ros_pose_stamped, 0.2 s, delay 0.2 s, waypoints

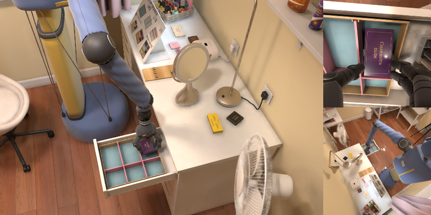R 370 -771 66, 4 -27 -96, 99 16 0, 64, tips 0 -42 176, 15 44 178, -15 44 178. Base. Camera 291 -1694 1558, 10 62 -77, 99 -14 2
pose: {position: {x: 0.3697, y: -0.7714, z: 0.0659}, orientation: {x: 0.640, y: 0.756, z: -0.092, w: 0.106}}
gripper: {position: 0.0637}
thumb: {thumb_x: 0.0000, thumb_y: -0.0424, thumb_z: 0.1761}
index: {index_x: 0.0152, index_y: 0.0438, index_z: 0.1781}
middle: {middle_x: -0.0152, middle_y: 0.0439, middle_z: 0.1779}
base: {forward: 0.0000, left: 0.0000, turn_left: 0.000}

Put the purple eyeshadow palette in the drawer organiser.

pose: {position: {x: 0.3696, y: -0.7716, z: 0.0624}, orientation: {x: 0.640, y: 0.756, z: -0.087, w: 0.108}}
gripper: {position: 0.0670}
thumb: {thumb_x: 0.0000, thumb_y: -0.0451, thumb_z: 0.1761}
index: {index_x: 0.0152, index_y: 0.0459, index_z: 0.1784}
middle: {middle_x: -0.0152, middle_y: 0.0460, middle_z: 0.1782}
base: {forward: -0.0001, left: 0.0000, turn_left: 0.000}
